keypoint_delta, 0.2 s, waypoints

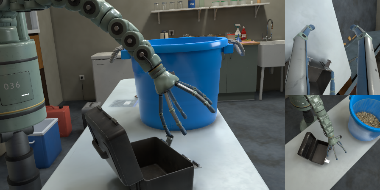R 154 340 917, 54 83 -15, 10 -24 -96, 182, tips 0 -100 191, 95 -31 192, 59 81 191, -59 81 192, -95 -31 191. Camera 531, -2 25 97, 100 7 0

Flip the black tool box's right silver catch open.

R507513508510497499509492500t500500500i500500500m500500500r500500500l501500501
